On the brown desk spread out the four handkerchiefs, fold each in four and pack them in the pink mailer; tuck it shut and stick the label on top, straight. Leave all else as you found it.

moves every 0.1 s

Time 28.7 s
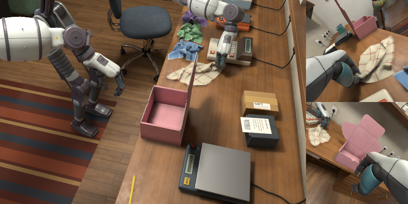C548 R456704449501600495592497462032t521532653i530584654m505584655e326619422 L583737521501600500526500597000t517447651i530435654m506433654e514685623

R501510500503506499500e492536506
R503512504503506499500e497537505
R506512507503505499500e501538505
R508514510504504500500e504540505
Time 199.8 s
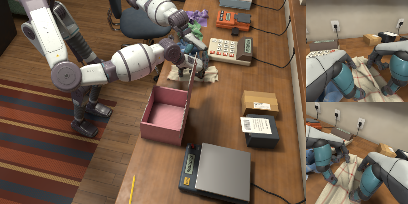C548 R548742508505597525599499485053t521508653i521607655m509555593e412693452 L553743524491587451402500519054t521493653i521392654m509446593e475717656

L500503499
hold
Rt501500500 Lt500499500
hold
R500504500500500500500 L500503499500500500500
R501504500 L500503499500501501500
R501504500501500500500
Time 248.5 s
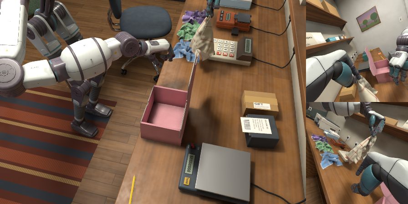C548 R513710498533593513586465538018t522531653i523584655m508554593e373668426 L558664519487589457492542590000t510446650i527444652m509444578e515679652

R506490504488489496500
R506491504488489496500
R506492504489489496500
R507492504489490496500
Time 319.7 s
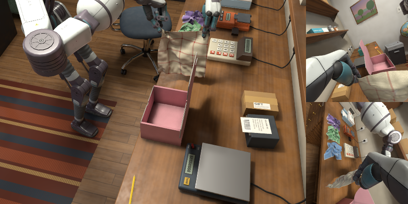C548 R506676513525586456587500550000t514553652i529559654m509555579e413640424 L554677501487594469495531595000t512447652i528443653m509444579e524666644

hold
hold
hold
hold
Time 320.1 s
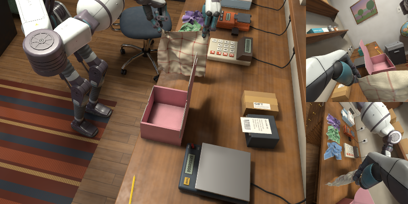C548 R506676514525586456587500550000t514553652i529559654m509555579e413640424 L554677501487594469495531595000t512447652i528443653m509444579e524666644

hold
hold
hold
hold
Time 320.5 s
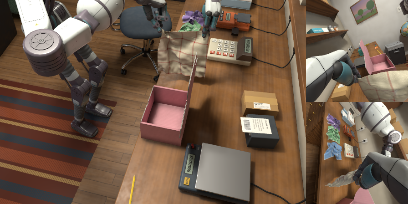C548 R506676514525586456587500550000t514553652i529559654m509555579e413640424 L554677501487594469495531595000t512447652i528443653m509444579e524666644

R500500502501501499500 L500500502
R501500504502503498500 L501501505499500500500
R502500508503506496500 L502501509498500500500
R502500512504508495500 L503501512497500500500
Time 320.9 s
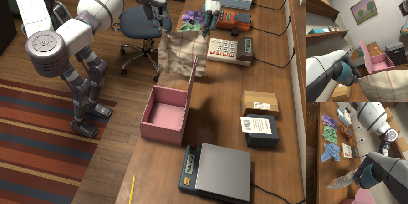C548 R506676516526587458589495545000t514553652i529559654m509555579e414642425 L554678503488594467495533594000t512447652i528443653m509444579e523666647

R502501515506510494500 L504500515497500500500
R503501516507511493500 L505501517497500500500
R503502516507512492500e515518513 L505502517497500499500
R502502516506512491500e516518514 L504502516497500499500
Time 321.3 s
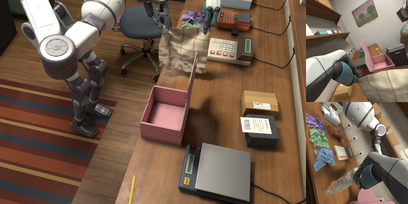C548 R508677522529588463594482528000t514553652i529559654m509555579e420649430 L557678510489592463495537593000t512447652i528443653m509444579e521669653

R502502516506512492500e516520516 L504502516497500500500
R502503515507512492500e516521517 L503503515497501500500
R503503514507513492500 L504502515496501500500
R503503514506513492500 L504504515497500500500
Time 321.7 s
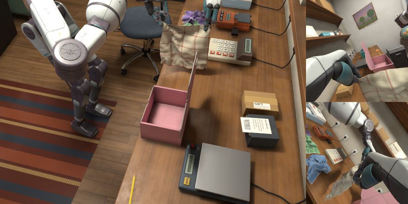C548 R509678529532589467595469508000t514553652i529559654m509555579e426658436 L558679516488590458495541591000t512447652i528443653m509444579e518671659

R503502513506512492500 L504503514497500500500
R502503513506512492500 L503503513497500500500e493502514
R502505512506512492500 L502505513496500500500
R502504513506512492500 L503503513496500500500
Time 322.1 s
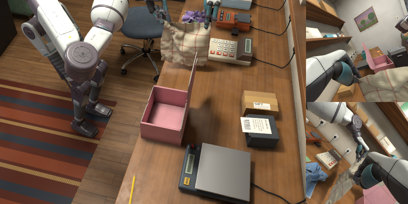C548 R510679534537588469590458488000t514553652i529559654m509555579e432667445 L560680522489588454496546589000t511447652i528443653m509444579e515672665

R502506512506512492500 L503506513497500500500
R502505511506513492500e512519522 L503505512497500500500
R502506511507513492500e512518522 L503507511497500500500
R502506511507512492500e508522524 L503506510497500500500
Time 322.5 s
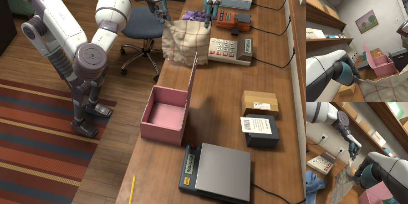C548 R511681539541586471581451468000t514554652i529559654m509555579e437676454 L561683526489586450495550586000t511447652i528443653m509444579e512675669

R502506510505510493500e495542531 L502507508497500500500
R502504507504508495500e484553536 L501504507497500500500
R500505505503507496500e482547532 L500504505
R500503503502505496500e488528522 L500502503499500500500
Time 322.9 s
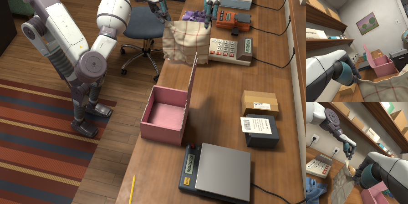C548 R512683542544585472573448455000t514554651i529559654m509555579e433694468 L561684529489584447495553585000t511447652i528443653m509444579e510677672

Re493514512 L501501502
R501501500500501499500
hold
hold
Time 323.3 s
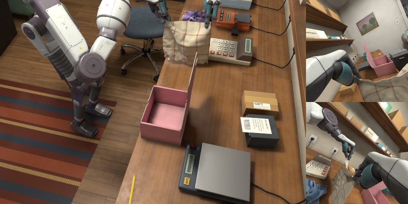C548 R512683542545585472571447454000t514554651i529559654m509555579e431698471 L562685529489584447495553585000t511447652i528443653m509444579e509678672

hold
hold
hold
R499502498e495504501 L499502498
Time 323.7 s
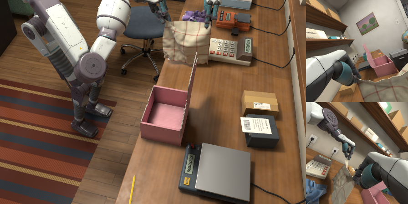C548 R512683542545585472571447454000t514554651i529559654m509555579e431698471 L562685529489584447495553585000t511447652i528443653m509444579e509678672

R499504496e489509502 L499504495
R497508491e480515502 L497507491
R496511487e473519501 L496510487
R495513484499500500500e467520500 L495513483
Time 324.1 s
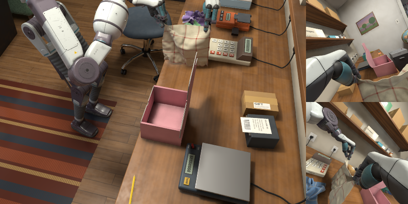C548 R511687538544585472571447454000t514554651i529559654m509555579e424703471 L560688525489584447495553585000t511447652i528443653m509444579e509679670

R495514482e464519500 L495514481
R495515481e463517498 L496514481
R495516481 L495517480
R495515480 L495515480
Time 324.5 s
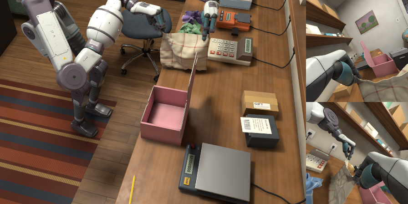C548 R509693530544585471571447454000t514554651i529559654m509555579e409710470 L558695517489584447496553585000t511447652i528443653m509444579e509683664

R495515480 L495515480
R495516480 L496516481
R495516481 L496516481
R495516481e477494483 L495516481
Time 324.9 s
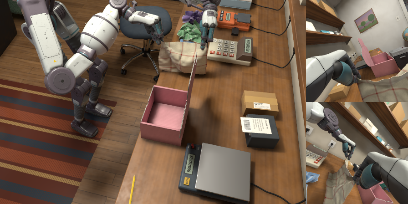C548 R507700521544585471571447454000t514554651i529559654m509555579e399709463 L556701509489584447496553585000t511447652i528443653m509444579e509686657

R495515481e478493483 L495516481
R495516481e478493484 L496516481
R495516481e478493485 L495515481
R495514482e480493487 L496514483
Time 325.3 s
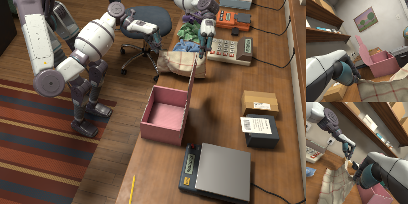C548 R505706513545585471571447454000t514554651i529559654m509555579e389706457 L554708501489584447496553585000t511447652i528443653m509444579e508689650

R496512485e483494489 L496512486
R497508490 L497508490
R499504494 L499505494
R499502497
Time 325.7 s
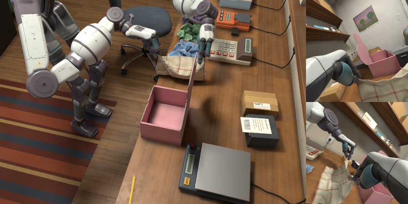C548 R504709509545585471571447455000t514554651i529559654m509555579e384704453 L553711497489584447496553585000t511447652i528443653m509444579e508691646

hold
R500500500
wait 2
R500502498 L500502498
R500505495 L500505496
